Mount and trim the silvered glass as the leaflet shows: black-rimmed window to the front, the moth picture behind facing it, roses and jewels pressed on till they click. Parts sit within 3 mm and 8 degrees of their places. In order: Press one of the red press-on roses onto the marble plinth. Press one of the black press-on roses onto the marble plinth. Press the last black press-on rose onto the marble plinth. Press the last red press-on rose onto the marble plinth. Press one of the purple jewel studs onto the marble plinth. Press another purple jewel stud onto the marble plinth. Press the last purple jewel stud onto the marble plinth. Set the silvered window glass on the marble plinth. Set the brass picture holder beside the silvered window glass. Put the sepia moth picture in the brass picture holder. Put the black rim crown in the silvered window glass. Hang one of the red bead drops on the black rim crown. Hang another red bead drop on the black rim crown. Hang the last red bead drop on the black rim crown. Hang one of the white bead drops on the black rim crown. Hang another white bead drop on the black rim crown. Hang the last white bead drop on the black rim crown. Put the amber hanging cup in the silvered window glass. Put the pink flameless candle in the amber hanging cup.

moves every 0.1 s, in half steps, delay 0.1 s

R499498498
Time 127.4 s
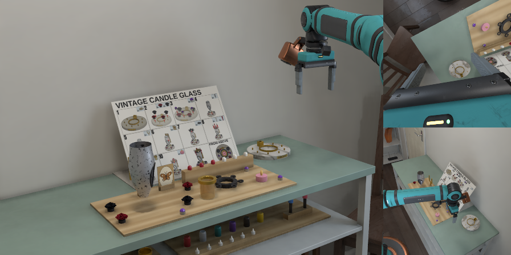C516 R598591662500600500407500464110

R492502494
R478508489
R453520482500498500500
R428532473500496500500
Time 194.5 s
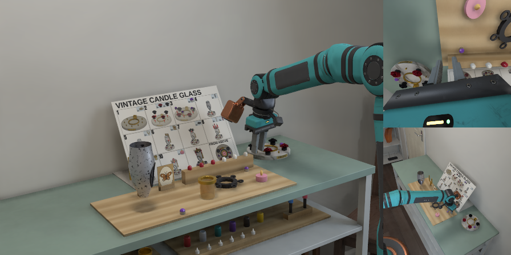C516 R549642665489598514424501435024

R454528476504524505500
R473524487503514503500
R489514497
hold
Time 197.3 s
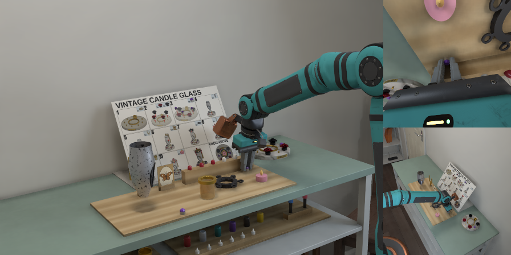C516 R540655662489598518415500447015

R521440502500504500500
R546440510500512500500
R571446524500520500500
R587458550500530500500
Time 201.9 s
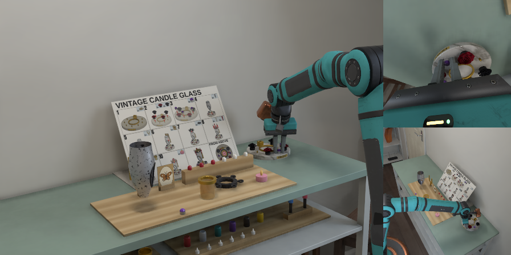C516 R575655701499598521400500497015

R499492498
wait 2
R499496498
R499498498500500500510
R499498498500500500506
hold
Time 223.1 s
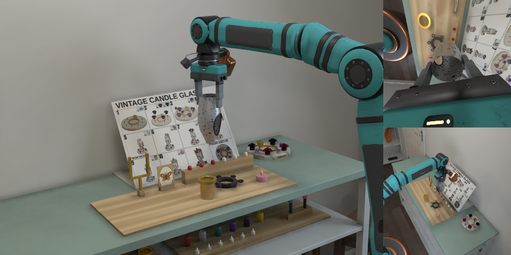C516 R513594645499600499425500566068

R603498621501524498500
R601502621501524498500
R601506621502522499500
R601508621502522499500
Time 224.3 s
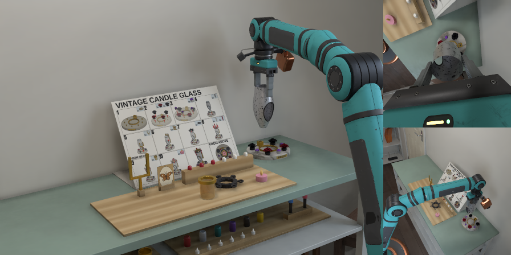C516 R563602707499600499458500591068

R523522531500506500500
R510514512
hold
R499498498
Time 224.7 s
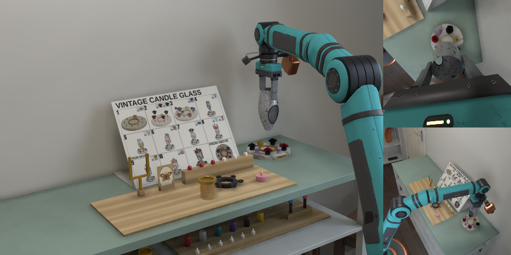C516 R567606713500600499462500592068

hold
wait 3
R497496497
hold
hold
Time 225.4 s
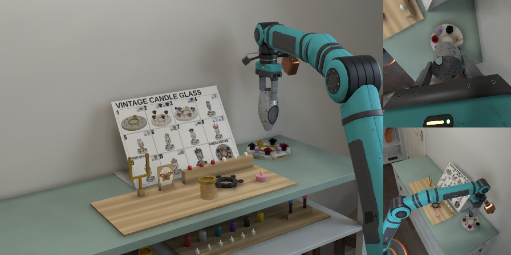C516 R567606713500600499462500592068

hold
hold
hold
R501496496
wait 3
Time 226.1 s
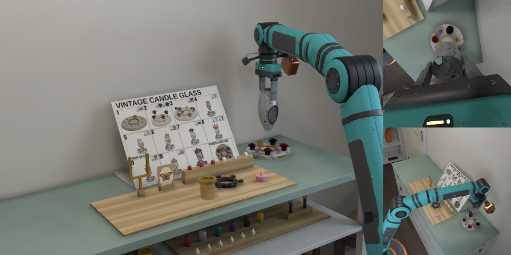C516 R566606713500600499462500592068

hold
R499512498502500499500
R499528498
R499538498
R499536498
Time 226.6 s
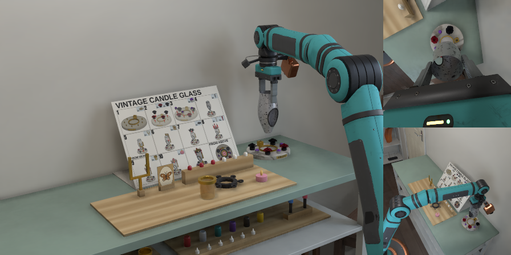C516 R566609713500600500462500592068

R499528498
R501518498
R501508498
hold
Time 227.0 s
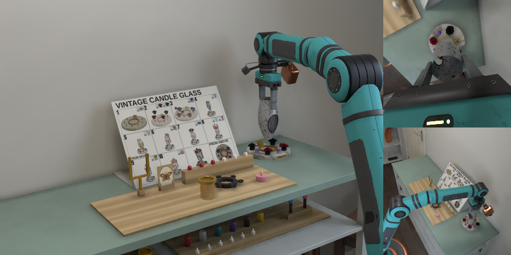C516 R566615713500600500462500592068

hold
R499498498500500500512
hold
hold
hold
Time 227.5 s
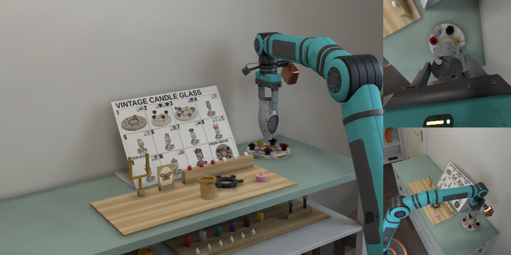C516 R566615713500600500462500592080

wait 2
R499480498
R499460498
R499438496500498500500
R495432491502494499500
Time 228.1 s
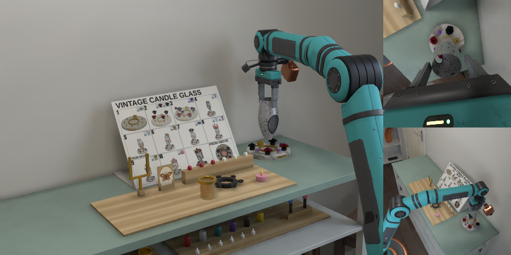C516 R566611713500600500462500592080

R482444480505482495500
R466462466507468488500
R446484449510450483500
R433500438513436480497
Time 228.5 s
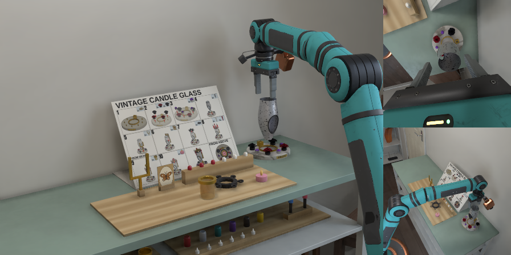C516 R563602709504600503450499586080

R424510428517426481500
R420518423520422484500
R418520421521420488491
R418522421522420490479
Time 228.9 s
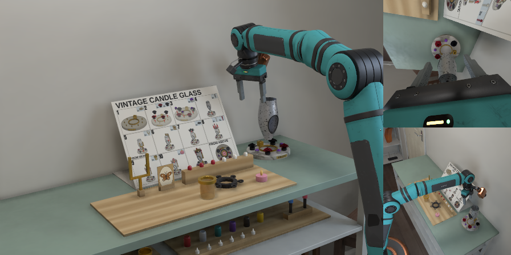C516 R549605697511598517417500556069

R418522421523420492500
R418522421522420496489
R418522421521420500500
R418522421519418503488
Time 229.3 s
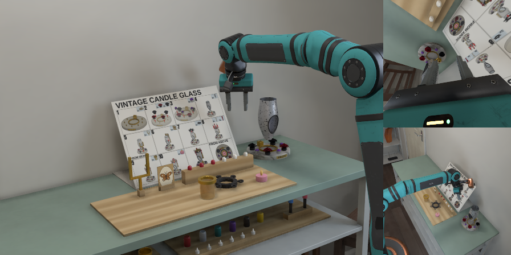C516 R534609683504594534400501509045

R416524422520418505500
R418522421519418507491
R418522421518420512500
R418522421516420512500
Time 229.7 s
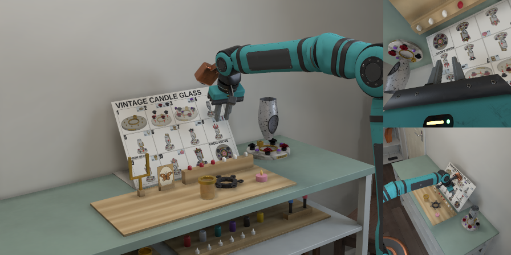C516 R519614670483589541409501459024

R418522421515418515500
R416522422513418517500
R418522423512418520500
R418522423510420520500
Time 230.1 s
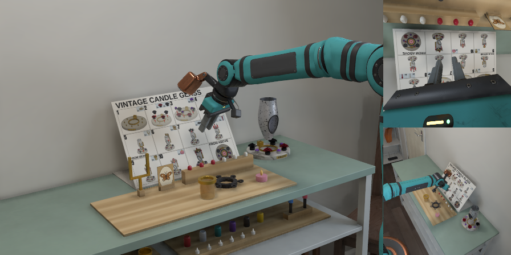C516 R504618656457583534440501420024

R419522425507420523500
R419522425505418524500
R419520427501418527500
R419520427499418527500
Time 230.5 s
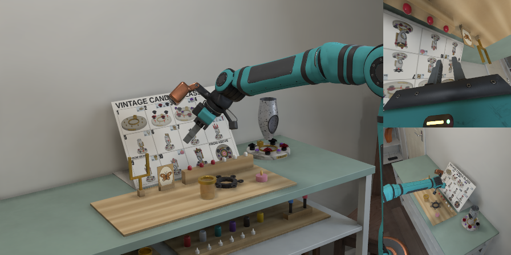C516 R490623642435575511485501401024

R422520429495422528500
R425520432493426527500
R433518440490436524500
R442516450491446519500
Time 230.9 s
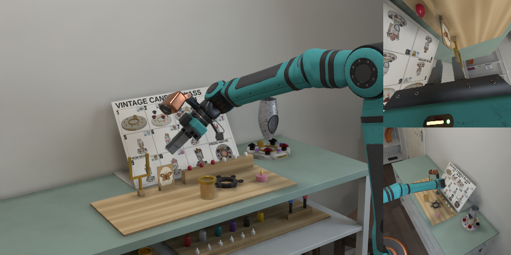C516 R476627630427565477531501405024

R456514462491462513500
R470512475494478508500
R484504486495490505500
hold
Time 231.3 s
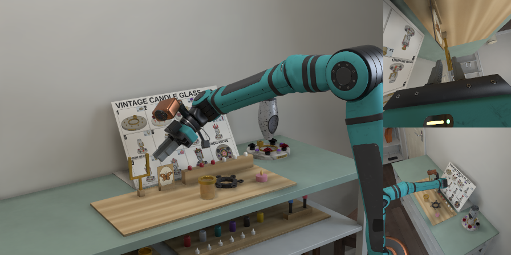C516 R468630623430558459551500414024

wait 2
R502498499
hold
R504498501
hold
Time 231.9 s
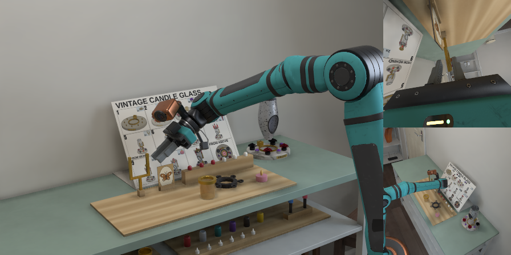C516 R467630623430557458551500414024

hold
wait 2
R495502495
R487510489
R477518484
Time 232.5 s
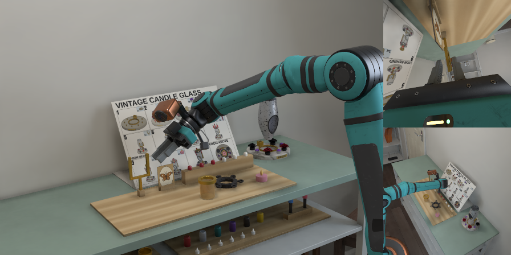C516 R467630623430557458551500414024

R474520482
R479516485
R484512488
hold
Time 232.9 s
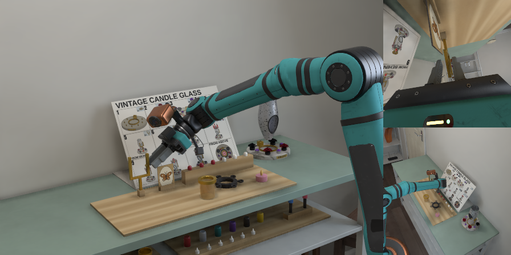C516 R463634620430557458551500414024

hold
hold
R504496499500500500476
hold
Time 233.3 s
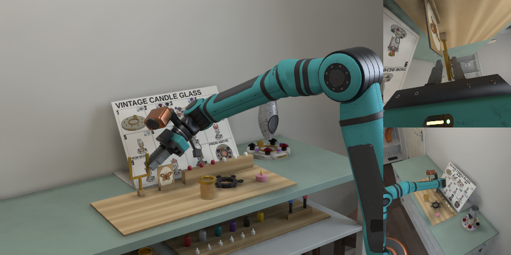C516 R462635620430557458551500414024

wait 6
R502496499
hold
hold
R502478499
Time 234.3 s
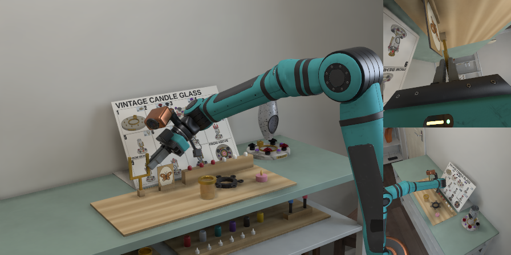C516 R462635620430557458551500414008

R504458499
R508436506
R513426517500502500500
R526414542500508500500
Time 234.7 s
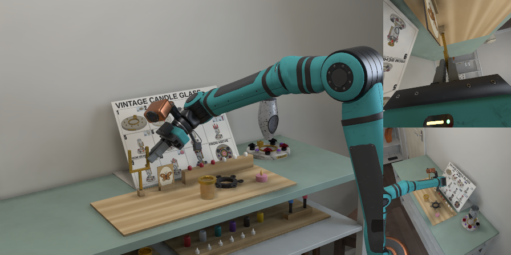C516 R462628620430557458551500414008

R544408567500512500500
R562408588501514502500
R576414599501514502500
R585424603501512502500
